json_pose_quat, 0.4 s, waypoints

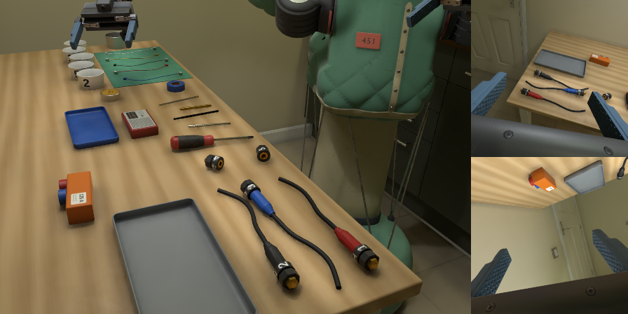R 503 -658 232, 91 16 -39, -15 99 5, 110. L 639 8 337, 66 -64 -39, -72 -68 -10, 110. Camera 1427 -209 493, -86 -14 -48, -16 99 1
{"right": {"position": [0.503, -0.658, 0.232], "rotation": [0.550, -0.051, 0.831, 0.061], "gripper": 0.110}, "left": {"position": [0.639, 0.008, 0.337], "rotation": [0.178, 0.755, -0.355, 0.522], "gripper": 0.110}}

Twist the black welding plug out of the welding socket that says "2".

{"right": {"position": [0.527, -0.638, 0.218], "rotation": [0.582, -0.185, 0.786, 0.096]}, "left": {"position": [0.636, -0.045, 0.308], "rotation": [0.068, 0.832, -0.146, 0.531]}}
